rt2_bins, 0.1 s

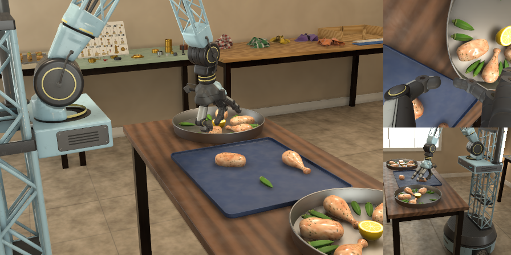R 588 97 82, 16 10 -98, 85 48 19, 24, tips 0 -25 158, 30 122 159, 0 23 160, -30 124 157. Base. Camera -92 -1344 604, 36 88 -31, 92 -39 -3

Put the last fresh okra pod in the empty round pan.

0 128 110 128 127 128 120 214 128 128 128 128 128 128 128 128 128 128 128 128 128 128 128
